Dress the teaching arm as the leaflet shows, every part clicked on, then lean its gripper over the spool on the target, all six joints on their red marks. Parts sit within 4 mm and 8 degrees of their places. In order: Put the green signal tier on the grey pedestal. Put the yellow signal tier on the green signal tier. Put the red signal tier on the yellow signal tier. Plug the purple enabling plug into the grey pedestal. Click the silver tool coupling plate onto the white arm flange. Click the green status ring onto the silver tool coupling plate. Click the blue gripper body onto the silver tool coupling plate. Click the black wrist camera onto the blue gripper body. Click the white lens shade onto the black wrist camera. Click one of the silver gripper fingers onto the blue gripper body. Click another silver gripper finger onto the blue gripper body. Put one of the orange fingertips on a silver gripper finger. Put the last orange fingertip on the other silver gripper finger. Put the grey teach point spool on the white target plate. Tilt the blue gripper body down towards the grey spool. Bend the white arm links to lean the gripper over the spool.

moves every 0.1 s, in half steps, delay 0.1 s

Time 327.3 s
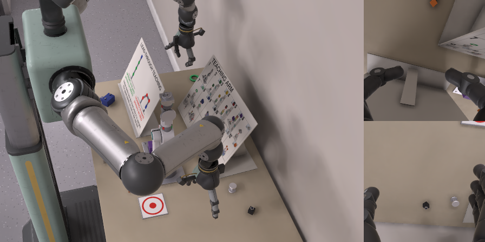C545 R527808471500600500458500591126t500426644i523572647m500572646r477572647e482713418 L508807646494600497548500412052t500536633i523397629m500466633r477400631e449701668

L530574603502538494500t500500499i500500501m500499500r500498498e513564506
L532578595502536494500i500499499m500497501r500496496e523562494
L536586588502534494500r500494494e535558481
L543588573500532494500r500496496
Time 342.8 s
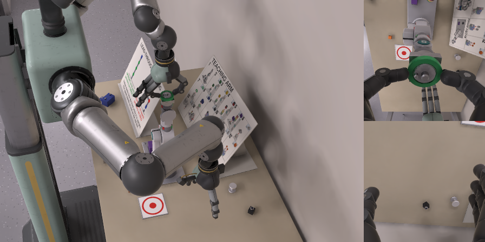C545 R527808471500600500458500591126t500426644i523572647m500572646r477572647e482713418 L494760538504600504597495526038t500529629i523402633m500473630r477402633e464667603

hold
L498506501i500502502
L498514501i500502501r500501501
L498520501
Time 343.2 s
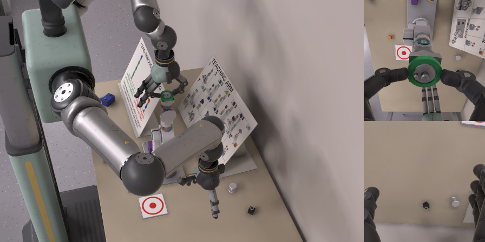C545 R527808471500600500458500591126t500426644i523572647m500572646r477572647e482713418 L495760538504600503597495526038t500529629i523405636m500473630r477406636e464667603

L498524501i500501500
L498524501
Li500500501m500507499
Lt500495499i500502502m500508498r500501501
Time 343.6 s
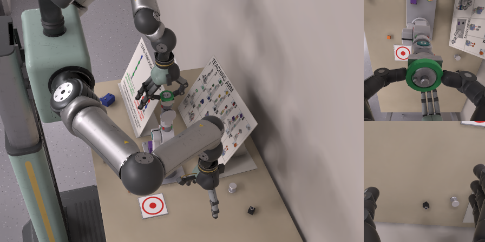C545 R527808471500600500458500591126t500426644i523572647m500572646r477572647e482713418 L495762538504600503596495526040t500530628i523407636m500472630r477407637e465669603

Lt500495499i500504503m500508498r500502501
Li500500499m500509497
L496504501t500494498i500497497m500510497
L496506501t500493498i500495496r500504502
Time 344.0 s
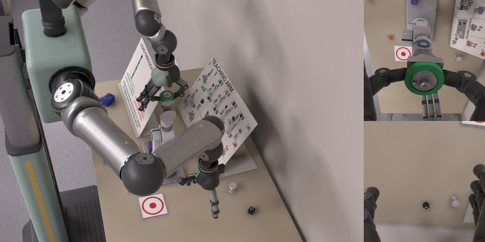C545 R527808471500600500458500591126t500426644i523572647m500572646r477572647e482713418 L495763538504600503597495526038t500529628i523412640m500473630r477409638e466669603

L496506501i500496497m500511497r500506503
Lt500492498r500506504
Li500497498m500512497r500505503
Lt500491497i500498498m500513496r500505503
